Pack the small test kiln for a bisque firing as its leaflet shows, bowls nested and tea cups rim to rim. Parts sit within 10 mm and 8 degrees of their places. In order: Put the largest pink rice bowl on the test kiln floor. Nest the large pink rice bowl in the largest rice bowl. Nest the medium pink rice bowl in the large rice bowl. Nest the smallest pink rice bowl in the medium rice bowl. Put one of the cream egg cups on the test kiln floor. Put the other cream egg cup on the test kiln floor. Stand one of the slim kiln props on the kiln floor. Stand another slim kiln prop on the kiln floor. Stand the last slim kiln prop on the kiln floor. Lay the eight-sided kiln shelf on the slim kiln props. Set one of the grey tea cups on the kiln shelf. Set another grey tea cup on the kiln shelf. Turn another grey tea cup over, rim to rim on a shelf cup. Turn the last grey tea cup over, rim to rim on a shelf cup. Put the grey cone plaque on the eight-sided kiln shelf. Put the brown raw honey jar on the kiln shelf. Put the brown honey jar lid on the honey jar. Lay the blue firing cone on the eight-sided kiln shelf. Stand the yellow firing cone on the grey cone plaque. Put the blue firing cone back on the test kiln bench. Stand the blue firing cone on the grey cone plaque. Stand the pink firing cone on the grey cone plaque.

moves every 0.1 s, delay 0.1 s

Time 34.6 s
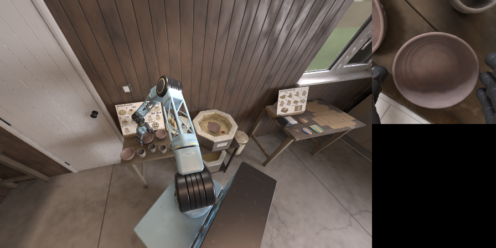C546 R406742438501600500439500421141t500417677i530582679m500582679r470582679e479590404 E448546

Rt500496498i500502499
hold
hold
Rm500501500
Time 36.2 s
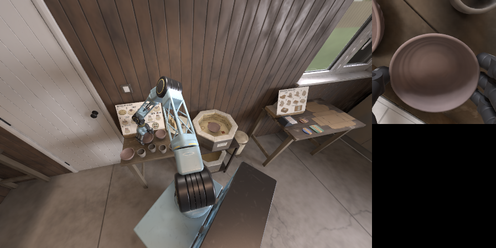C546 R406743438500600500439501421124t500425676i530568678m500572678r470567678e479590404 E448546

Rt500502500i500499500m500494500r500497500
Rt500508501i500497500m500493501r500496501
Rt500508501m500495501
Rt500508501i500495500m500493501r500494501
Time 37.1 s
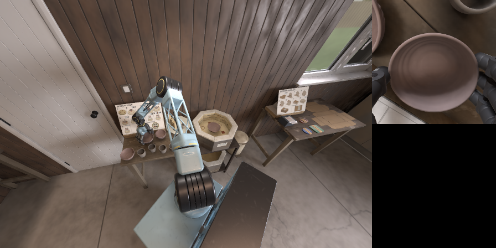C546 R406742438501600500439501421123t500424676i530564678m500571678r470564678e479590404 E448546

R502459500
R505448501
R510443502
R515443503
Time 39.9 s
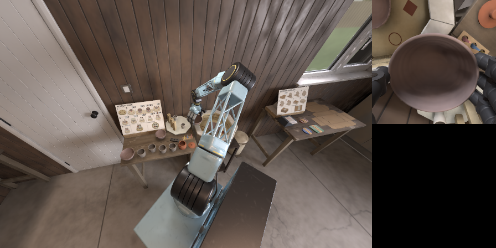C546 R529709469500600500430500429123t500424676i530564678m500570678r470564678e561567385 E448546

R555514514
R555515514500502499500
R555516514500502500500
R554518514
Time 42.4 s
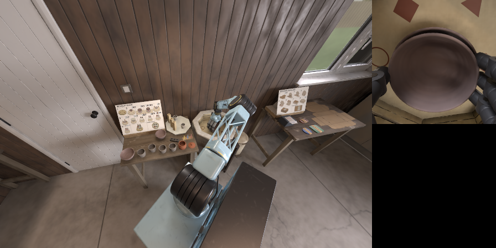C546 R580749483500600500426501432123t500424676i530564678m500570678r470564678e581611390 E448546

Rt500507501m500495500r500497500
Rt500502500i500499500m500498500r500499500
Rt500499500i500501500m500501500r500501500
hold
Rt500499500i500502500m500501500r500501500
Rt500499500i500502500m500501500r500501500
Rt500497500i500504500m500503500r500503500
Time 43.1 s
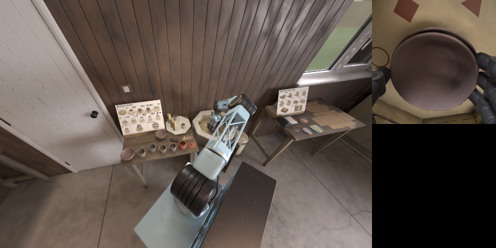C546 R580749483501600501426501432126t500423676i530565678m500572678r470566678e581610390 E448546

R500500500t500495500i500509500m500507500r500509500
Rt500493500i500513500m500509500r500513500
Ri500513500m500510500r500512500
Rt500496500r500508500
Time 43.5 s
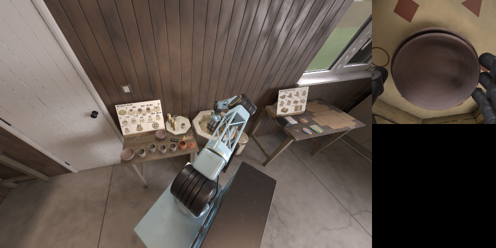C546 R580749483501600501426501432140t500417676i530576678m500580678r470576678e581610390 E448546

Rt500499500m500502500r500504500
Rm500499500
Rt500501500m500498500
R499497500
R498486499m500499500
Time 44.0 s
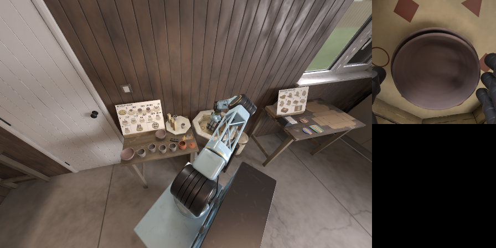C546 R580749483501600501426501432145t500415676i530582678m500583678r470582678e581610390 E448546

R495473497
R484463492
R471461486
R460466482
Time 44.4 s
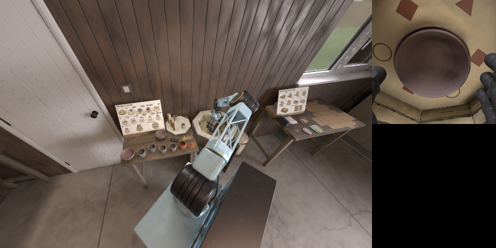C546 R578740482501600501426501432143t500416676i530582678m500582678r470582678e581602388 E448546

R454474479
R450482477499500501500
R448486477
R447490476
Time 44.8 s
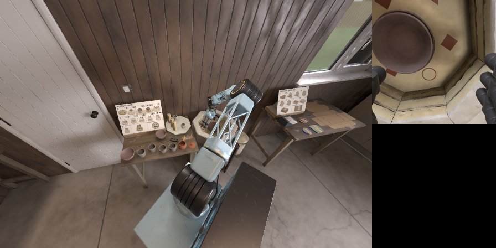C546 R560728474501600501426501432143t500416676i530582678m500582678r470582678e576585386 E448546

R447492476
R447495475
R448496475
R447498475
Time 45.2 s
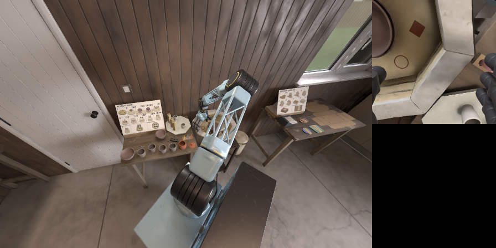C546 R539725464501600501426501432143t500416676i530582678m500582678r470582678e567574386 E448546

R447498476
R447499476e474488505
R448499476
R448500475
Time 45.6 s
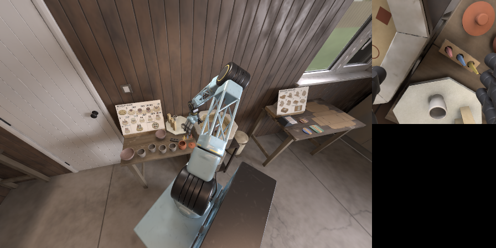C546 R517724454501600501426501432143t500416676i530582678m500582678r470582678e555567388 E448546

R447499476
R447499475
R447499475
R447499475
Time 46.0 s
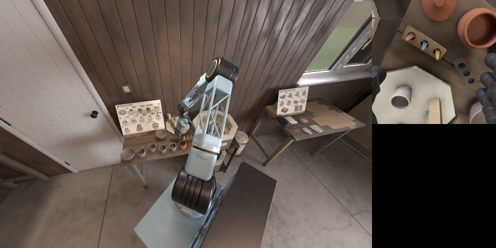C546 R496724444501600501426501433143t500416676i530582678m500582678r470582678e541562390 E448546

R447499476
R447500475
R448499475
R447499475
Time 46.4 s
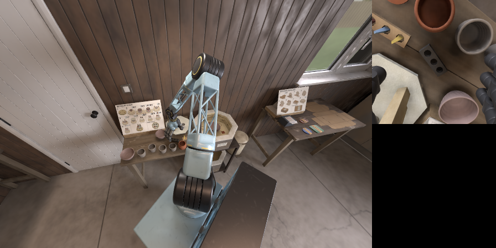C546 R475724434501600501426501433143t500416676i530582678m500582678r470582678e524559392 E448546

R447499476500500501500
R447500475
R448499475
R448499475
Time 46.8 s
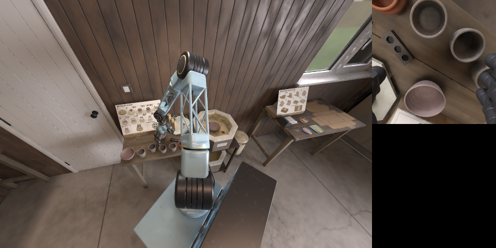C546 R453723424500600501426501433143t500416676i530582678m500582678r470582678e507557391 E448546

R447499475
R447499476e464504498
R448499476
R448500475
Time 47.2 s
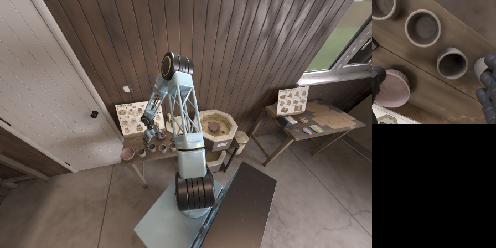C546 R434723415500600501426501433143t500416676i530582678m500582678r470582678e491557390 E448546

R447500475
R447500475
R448501475
R448502476
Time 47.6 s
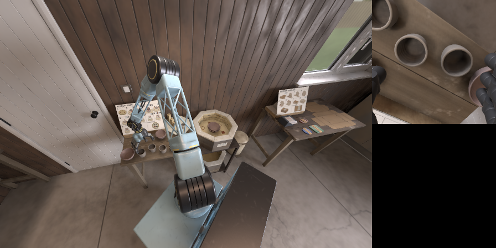C546 R410723404501600501426501433143t500416676i530582678m500582678r470582678e475560388 E448546

R448503475
R449504476
R452505478
R462508482
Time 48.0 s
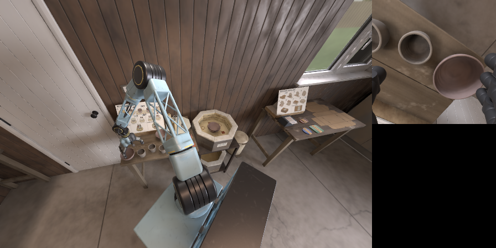C546 R389724394501600501426501433143t500416676i530582678m500582678r470582678e459564384 E448546

R475509488
R488506494
hold
R500500500
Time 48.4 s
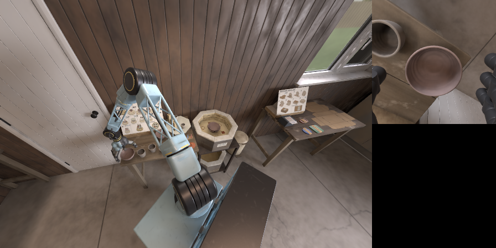C546 R377728388501600501426501433143t500416676i530582678m500582678r470582678e450569381 E448546

hold
hold
hold
R497508505t500504500i500497500m500496500r500497500
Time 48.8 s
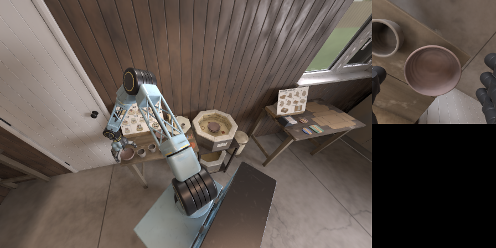C546 R377728388500600501426501433143t500416676i530582678m500582678r470582678e450569381 E448546

R493517509t500503501i500499500m500498500r500499500
R491527512t500511502i500495501m500495501r500495501
R491530511t500501500i500498500m500498500r500498500
R495526506t500502501
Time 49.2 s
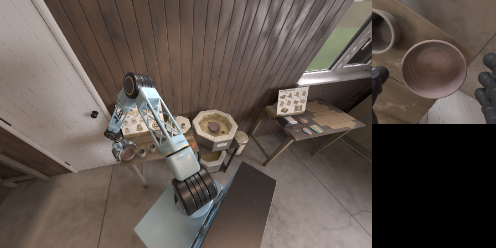C546 R375736392501600500426501433134t500421677i530579679m500578678r470579678e448575384 E448546

R497519502t500509502i500494501m500494501r500494501
R500509500t500500499i500500499m500500499r500499500
R501503500t500505500i500497500m500497500r500497500
Rt500495498i500502499m500503499r500502499
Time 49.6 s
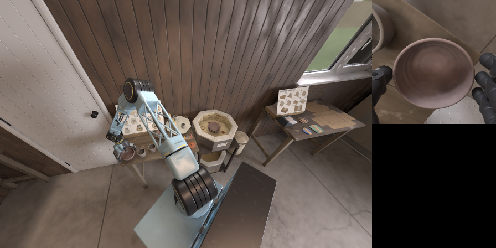C546 R374742393500600501426501433127t500425677i530575679m500575678r470575679e445582385 E448546

Rm500502500
Rt500498499i500499500m500498500r500500499
Rt500504500i500495500m500494500r500495500
Rt500508500i500491500m500490500r500492500
Rt500510500i500489500m500489500r500490500
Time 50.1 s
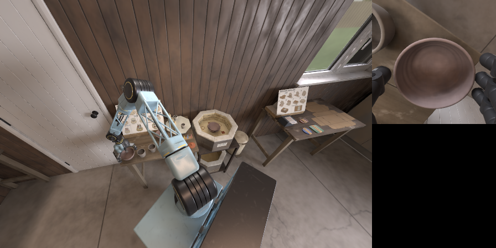C546 R374742393500600501426501433125t500424676i530573678m500572678r470573678e445582385 E448546

Rt500509500i500489500m500489500r500489500
Rt500507500i500490500m500501500r500489500
Rt500497500i500501500m500499500r500501500
Rt500500501i500503501m500496501r500503501
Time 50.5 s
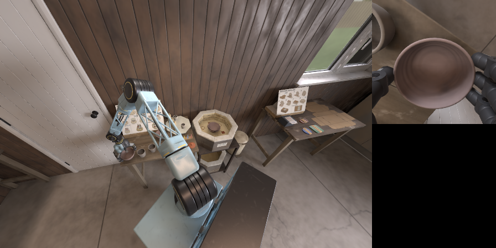C546 R374742393500600501426501433114t500431676i530561678m500568678r470562678e445582385 E448546

Rt500501501i500502500m500493501r500502500
Rt500503501m500495501
R500499500t500508500i500495500m500492500r500494500
R500492500t500508500i500495500m500492500
R501482500
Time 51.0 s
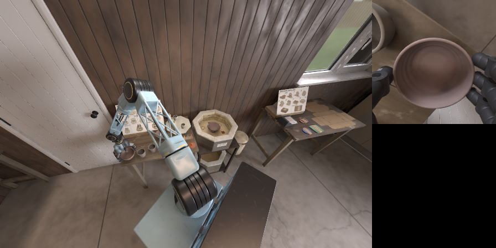C546 R374742393500600501426501433114t500429677i530562678m500566678r470563678e445582385 E448546

R506466503t500507500i500497500m500490500r500497500
R513456506
R523453510
R534457514
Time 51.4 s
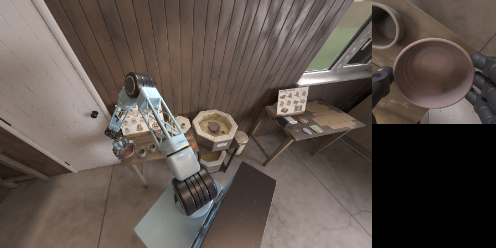C546 R376730394500600501426501432112t500430676i530559678m500566678r470560678e450573384 E448546

R542465518
R547473521e546477506
R551481522e546482507
R553486523e544484505
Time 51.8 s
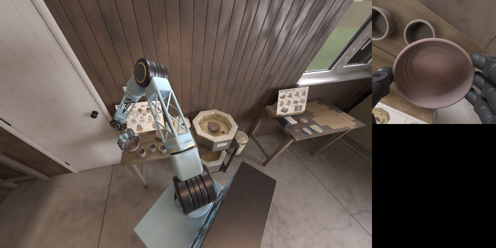C546 R392716401500600501426501432112t500430676i530559678m500565678r470560678e467560384 E448546

R554490524
R554494524
R554497524
R555499524
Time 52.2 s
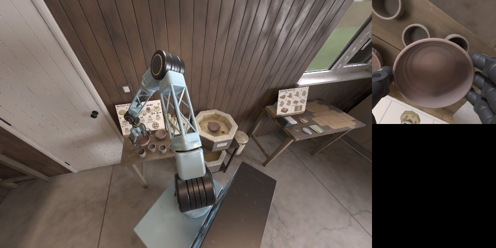C546 R413711410500600501426500432112t500430676i530559678m500565678r470560678e485554386 E448546

R555500524
R554501524
R554502523
R554502523
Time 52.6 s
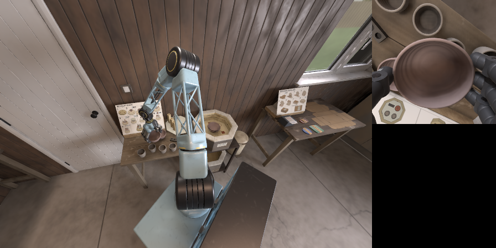C546 R435711420500600500426500432112t500430676i530559678m500565678r470560678e500552387 E448546

R554501524
R554501524500500499500
R554502524
R554502523
